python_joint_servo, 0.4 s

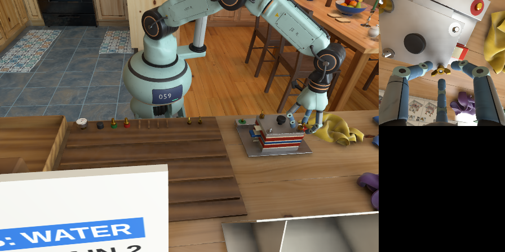R joints -31 50 62 -4 62 -31, 540 332 122, -1 1 -100, 45 89 0, 43, tips 0 -29 147, 26 15 146, -25 14 147. Torso joints 278. Base. Camera 1040 -329 681, -70 32 -63, 38 92 5
arm.servo_j([-0.538, 0.866, 1.074, -0.068, 1.088, -0.534])
arm.gripper.move(0.043)
arm.move_thumb(0.000, -0.029, 0.147)
arm.move_index(0.026, 0.015, 0.146)
arm.move_middle(-0.025, 0.014, 0.147)
torso.move(0.278)
base.move(0.000, 0.000, 0.000)

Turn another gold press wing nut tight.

arm.servo_j([-0.572, 0.904, 0.998, -0.071, 1.129, -0.501])
arm.move_thumb(0.000, -0.030, 0.146)
arm.move_index(0.025, 0.015, 0.147)
